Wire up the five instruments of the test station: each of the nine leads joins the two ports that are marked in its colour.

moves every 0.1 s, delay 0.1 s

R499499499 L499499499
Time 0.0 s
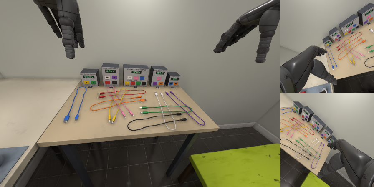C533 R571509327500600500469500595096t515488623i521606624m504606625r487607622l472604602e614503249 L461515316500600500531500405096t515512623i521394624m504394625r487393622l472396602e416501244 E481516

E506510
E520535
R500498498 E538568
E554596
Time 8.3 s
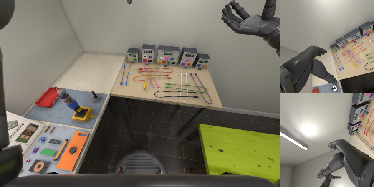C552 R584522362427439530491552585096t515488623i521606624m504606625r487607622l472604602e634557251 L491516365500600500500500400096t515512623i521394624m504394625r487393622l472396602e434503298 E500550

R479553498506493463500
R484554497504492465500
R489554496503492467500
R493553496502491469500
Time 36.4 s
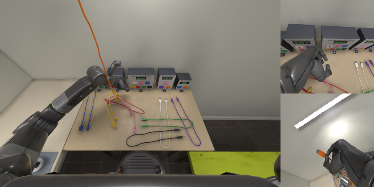C552 R463463324421542545550500587000t517538606i519552608m507545562r490543556l478541551e556483277 L481618349565574484516466408004t517467607i518439608m506457574r490460566l479461560e398598282 E500550

L459491500500501501500
L450490500500502502500
L448490499500502502500
L446490498500503503500
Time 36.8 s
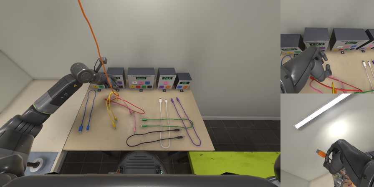C552 R463463324421542545550500587000t517538606i519552608m507545562r490543556l478541551e556483277 L461614349563575483515466407004t517467607i518439608m506457574r490460566l479461560e387592275 E500550

L447491497500504503500
R502502500 L447492495501507504500
R501506502499500499500 L449493492501510505500
R500512505498500498500 L452495483503514507500
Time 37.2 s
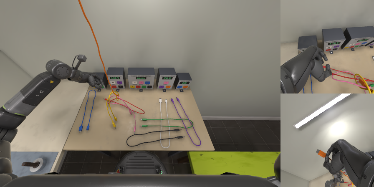C552 R463465324422542545550500587000t517538606i519552608m507545562r490543556l478541551e557483278 L438611347557579478508468406004t517467607i518439608m506457574r490460566l479461560e377583266 E500550

R499517507498501497500 L457498474504519508500
R498521507499501497500 L468500463506523508500
R498522507499500497500 L479501455508526507500
R498522508498500497500 L489502453509526506500
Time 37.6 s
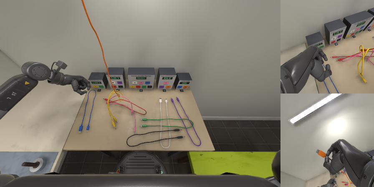C552 R461473327424547545550500586000t517538606i519552608m507545562r490543556l478541551e557485280 L423612332540587470481476405004t517467607i518439608m506457574r490460566l479461560e368574252 E500550

R498522508498500497500 L495502458508523505500e487473467
R498521508498500498500t501511494i502490493l500501500 L502500471505517503500e496499479
R498520508498500498500t501507496i501494496 L502500482503510501500e506530486
R498519509499500498500 L497502489e509539488
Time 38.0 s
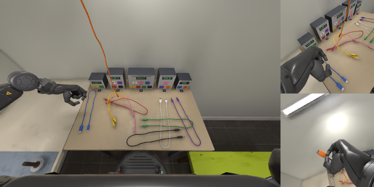C552 R460483331425551543551500586000t517537606i519552608m507545562r490543556l478542551e556488284 L422613319528591470459483411004t517467607i518439608m506457574r490460566l479461560e366573243 E500550

R497520508499500498500e497504504 L495502495500500501500e506521492
R497520507499500498500 L498500499e502507498
R498515506499500498500
R499511505499500498500
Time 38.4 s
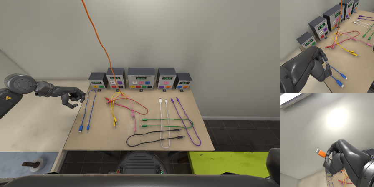C552 R459490334427553543551500586000t517537606i519552608m507545562r490543556l478542551e556489286 L420613318527591470459483411004t517467607i518439608m506457574r490460566l479461560e367578241 E500550

R500508503
R501504501
R501501500
hold
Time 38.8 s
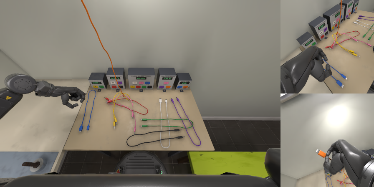C552 R458494335428554543551500586000t517537606i519552608m507545562r490543556l478542551e556490287 L420613318527591470459482411004t517467607i518439608m506457574r490460566l479461560e367579241 E500550

hold
hold
hold
L503498501500501500500
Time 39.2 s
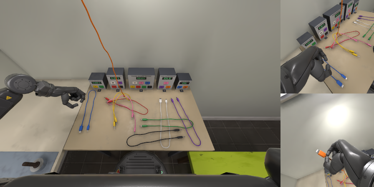C552 R458494335428554543551500586000t517537606i519552608m507545562r490543556l478542551e555490287 L420613318527591470459482411004t517467607i518439608m506457574r490460566l479461560e367579241 E500550

L504498502
hold
hold
hold
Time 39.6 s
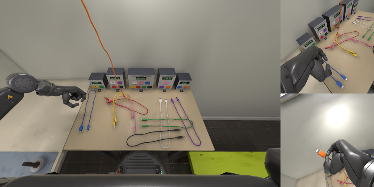C552 R458494335428554543551500586000t517537606i519552608m507545562r490543556l478542551e555490287 L421613319527591469458482411004t517467607i518439608m506457574r490460566l479461560e368579242 E500550

L501499499
hold
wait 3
L506498500503497501500t500495500i500504500
L513497501505493502500t501497499i501503499r500500499l500500499
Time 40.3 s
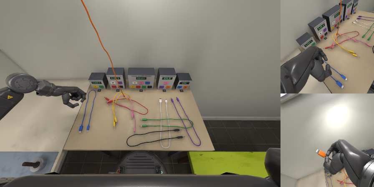C552 R458494335428554543551500586000t517537606i519552608m507545562r490543556l478542551e555490287 L421613318527591469458482411004t517467607i518439608m506457574r490460566l479461560e368579242 E500550

L524497504507486505500t501489495i502510495m500500497r500500497l500500498
L534499508509480506500t500498500i500502500m500499500r499500500l501500500e506514507
L538504514508475505500t501496498i501506498m500500499r500500499l500500499e515531519
L538509520505472503500t499505502i499497502m500500502r500500502l500500501e527544531
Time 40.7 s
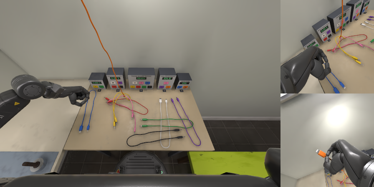C552 R458494335428554543551500586000t517537606i519552608m507545562r490543556l478542551e556490287 L430613321525595483476489404000t518460604i519446605m506457573r490460565l479461559e368581242 E500550

L537512525503471502500t500501500i500502500m500500501r500500501e537549540
L537513526502471502500t499502502i499497502e546547543
L537515525502470502500e550539544
L537515525501470502500e546523545
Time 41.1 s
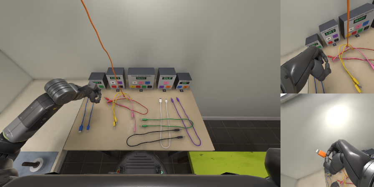C552 R458493335428554543551500586000t517537606i519552608m507545562r490543556l478542551e555490287 L445618330526597498516494401000t518462605i519445607m506457574r490460566l479461560e383600257 E500550

L534521522501473502500e536508541
L528528519501478502500e527500532
L517537512501486502500e510495518
L508541505501493501500e495488509
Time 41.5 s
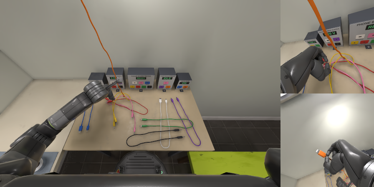C552 R458493335428554543551500586000t517537606i519552608m507545562r490543556l478542551e555490287 L458627340522597509552496415000t517463606i519444608m506456574r490460566l479461560e398606274 E500550

L501537500500498500500e489486505
L500528499e491488504
L500519499e494492503
L501511499e497495502
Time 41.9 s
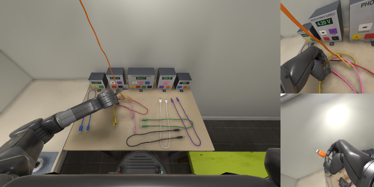C552 R457494335428554543551500586000t517537606i519552608m507545562r490543556l478542551e555490287 L460642342520597510557497418000t517463606i519444608m506456574r490460566l479461560e396601277 E500550

L501505499e498498501
hold
R502497499500499500500
R502494498 Li500499501
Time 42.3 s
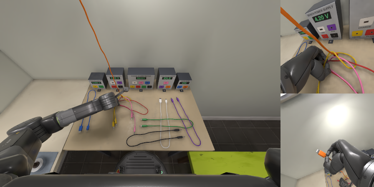C552 R458493335428554542551500586000t517537606i519552608m507545562r490543556l478542551e555490287 L460646342521597510557497418000t517463606i519444607m506456574r490460566l479461560e395600278 E500550

R504490498500498501500
R505485498501497502500
R507480498501496503500
R508476497502496503500
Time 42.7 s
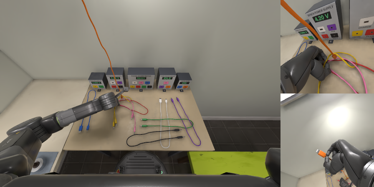C552 R459489334425553540547500588000t517537606i519552608m507545562r490543556l478542551e557490286 L460645342521597510557497418000t517463607i519444608m506456574r490460566l479461560e395600278 E500550

R508474497502495503500
R508474496502495503500 Li499499501
R508474497501495503500
R508474497501495503500
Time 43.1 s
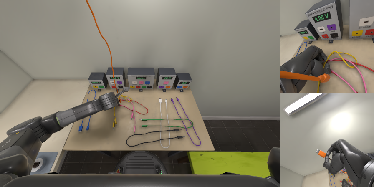C552 R461478333421549536541500591000t517537606i519552608m507545562r490543556l478542551e560489286 L460645342521597510557497418000t517463607i518444608m506456574r490460566l479461560e395600278 E500550

R508474497501495504500
R508474497501495504500
R508476497501495503500
R507479498502496502500
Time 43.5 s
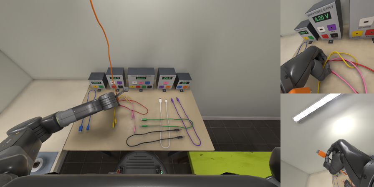C552 R464468332416544531535501594000t517537606i519552608m507545562r490543556l478542551e562489285 L460645342521597510557497418000t517463607i518444608m506456574r490460566l479461560e395600278 E500550

R505486498501497502500
R503491498
R502495499500499501500 Li499499500
hold
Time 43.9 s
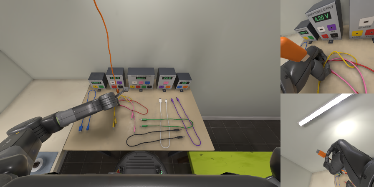C552 R465462332414542528531501595000t517537606i519552608m507545562r490543556l478542551e562489285 L460645342521597510557497418000t517463607i518444608m506456574r490460566l479461560e395600278 E500550

hold
hold
R502499499
hold
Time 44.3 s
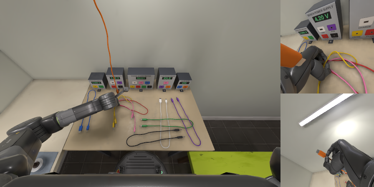C552 R465462332414542527530500595000t517537606i519552608m507545562r490543556l478542551e562489285 L460645342521597510557497418000t517463607i519443608m506456574r490460566l479461560e395600278 E500550

R502499499
R502499499
hold
Li499498501
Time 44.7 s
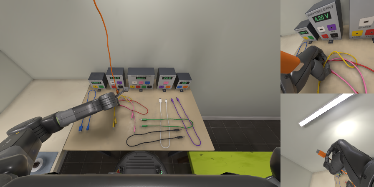C552 R465462332414542527531500595000t517537606i519552608m507545562r490543556l478542551e562489285 L460645342521597510557497418000t517463607i519443608m506456574r490460566l479461560e395600278 E500550

hold
hold
hold
Li500500501
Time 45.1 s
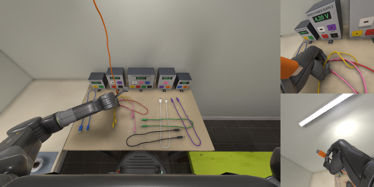C552 R465462332414542527531500595000t517537606i519552608m507545562r490543556l478542551e562489285 L460645342521597510557497418000t517463607i518442608m506456574r490460566l479461560e395600278 E500550

hold
Lt500502500i499498501
R504498503 L501499500t500508500i498491500
R508498510500499499500 Lt500513500i498484499
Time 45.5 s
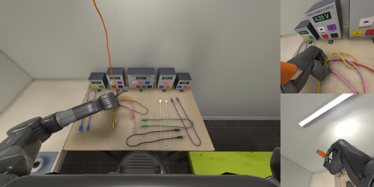C552 R465462332414542528531500595000t517537606i519552608m507545562r490543556l478542551e562489285 L460645342521597510557497418000t517463606i518443608m506456574r490460566l479461560e395600278 E500550

R517497519500498498500 L501499501t499515501i497478498
R525496526499497497500 Lt499512501i497481497
R535498524499495497500 Lt499507500i498487498
R543501515499493498500 Li499494499
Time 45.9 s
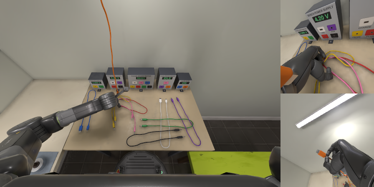C552 R471461339414545525528500596000t517537606i519552608m507545562r490543556l478542551e564491287 L460645342521597510557497418025t516479607i516420606m506456574r490460566l479461560e395600278 E500550

R548503504500492498500 Li499499500
R549506496500492498500 Li499502501
R546509489500491498500 Li500506502
R544511486500491498500 Li501508502
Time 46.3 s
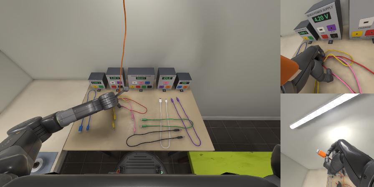C552 R492464342413548514516500599000t517537606i519552608m507545562r490543556l478542551e582499290 L460645342521597510557497418030t516482607i515417606m506456574r490460566l479461560e395600278 E500550

R543512484500491498500t501509496i502492495 L501495498i501507501
R542513483499491498500t501510495i502491494 L502490496
R541515481499491497500t501511494i502489493 L503480496500500499500
R539515481500491497500t501513493i502488492 L502471496499500498500
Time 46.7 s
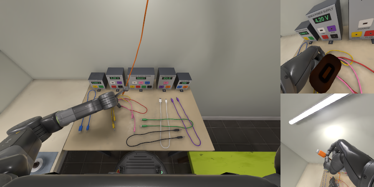C552 R507469336413550504505500600000t517538606i519552608m507545562r490543556l478542551e594506289 L461644341521597510557496418027t516482607i516424608m506456574r490460566l479461560e395599278 E500550

R538515480500492497500t502514492i503487491e531519488 L502465497499501496500
R537515481500492498500t502515491i503486490 L501464499499502493500
R533513482500493498500 L502468502499505491500
R526511486500494498500 L503475503499507491500
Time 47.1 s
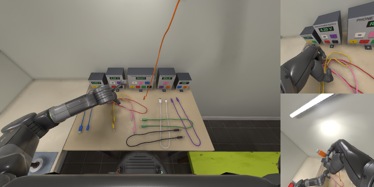C552 R525477327415553493492500600000t517538607i519552608m507545562r490543556l478542551e609517283 L462629341528596508555491417026t516482607i516425608m506456574r490460566l479461560e391594280 E500550

R518506490500495498500 L503479505500508490500
R510504494t502514492i503487491 L504482505500508490500
R504501496500498500500t501510495i502491494 L503485505499507491500
R501500498500499500500t501507496i502493496 L503487504499506492500
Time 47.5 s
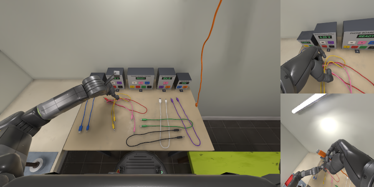C552 R533480323417554489487500599000t517538607i519552608m507545562r490543556l478542551e613521282 L464621343542591504543484411026t516482607i516425608m506456574r490460566l479461560e388590279 E500550

L502490503499505494500
L501493502500503496500
Ri499493496
L501498499500500499500
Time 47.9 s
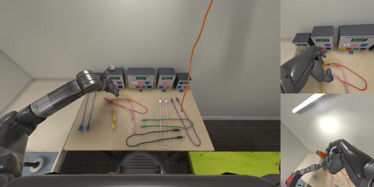C552 R533480323417554488486500599000t517538607i522552608m507545562r490543556l478542551e613521282 L465617344548588500537480409026t516482607i516425608m506456574r490460566l479461560e386589278 E500550

hold
L500499499
hold
hold
